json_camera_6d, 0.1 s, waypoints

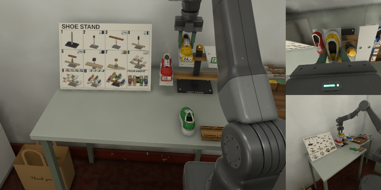R 184 -213 1093, -1 80 59, 100 5 -5, 40. Base. Camera 687, 0 -80 -60
{"arm": {"position": [0.184, -0.213, 1.093], "rotation": [0.074, -0.591, 0.803, 0.997, 0.055, -0.052], "gripper": 0.040}, "base": [0.000, 0.000, 0.000]}

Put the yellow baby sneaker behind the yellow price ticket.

{"arm": {"position": [0.184, -0.211, 1.094], "rotation": [0.077, -0.594, 0.801, 0.997, 0.047, -0.061], "gripper": 0.037}, "base": [0.000, 0.000, 0.000]}
